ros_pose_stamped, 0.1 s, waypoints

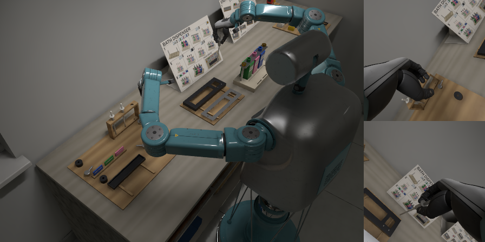R 617 -208 338, 9 -6 -99, 98 20 8, 7, tips 14 35 125, 24 58 125, 6 56 125. L 618 252 223, 0 0 -100, -98 20 0, 28, tips 16 -26 125, 24 -68 125, 6 -68 125. Base. Camera -254 826 1139, 52 -47 -72, -66 -75 1
right_pose: {position: {x: 0.6175, y: -0.2084, z: 0.3381}, orientation: {x: 0.632, y: 0.773, z: 0.004, w: 0.056}}
right_gripper: {position: 0.0072}
right_thumb: {thumb_x: 0.0142, thumb_y: 0.0350, thumb_z: 0.1245}
right_index: {index_x: 0.0237, index_y: 0.0579, index_z: 0.1251}
right_middle: {middle_x: 0.0058, middle_y: 0.0565, middle_z: 0.1254}
left_pose: {position: {x: 0.6180, y: 0.2521, z: 0.2232}, orientation: {x: -0.632, y: 0.775, z: -0.001, w: 0.001}}
left_gripper: {position: 0.0275}
left_thumb: {thumb_x: 0.0159, thumb_y: -0.0257, thumb_z: 0.1245}
left_index: {index_x: 0.0239, index_y: -0.0682, index_z: 0.1251}
left_middle: {middle_x: 0.0061, middle_y: -0.0682, middle_z: 0.1250}
base: {forward: 0.0000, left: 0.0000, turn_left: 0.000}

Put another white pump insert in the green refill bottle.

right_pose: {position: {x: 0.6182, y: -0.2084, z: 0.3375}, orientation: {x: 0.632, y: 0.773, z: 0.003, w: 0.050}}
right_gripper: {position: 0.0000}
right_thumb: {thumb_x: 0.0140, thumb_y: 0.0399, thumb_z: 0.1233}
right_index: {index_x: 0.0237, index_y: 0.0544, index_z: 0.1244}
right_middle: {middle_x: 0.0066, middle_y: 0.0541, middle_z: 0.1241}
left_pose: {position: {x: 0.6909, y: 0.3111, z: 0.2180}, orientation: {x: -0.733, y: 0.680, z: 0.000, w: -0.001}}
left_gripper: {position: 0.0277}
left_thumb: {thumb_x: 0.0157, thumb_y: -0.0255, thumb_z: 0.1245}
left_index: {index_x: 0.0239, index_y: -0.0667, index_z: 0.1251}
left_middle: {middle_x: 0.0061, middle_y: -0.0692, middle_z: 0.1250}
base: {forward: -0.0001, left: -0.0001, turn_left: 0.000}
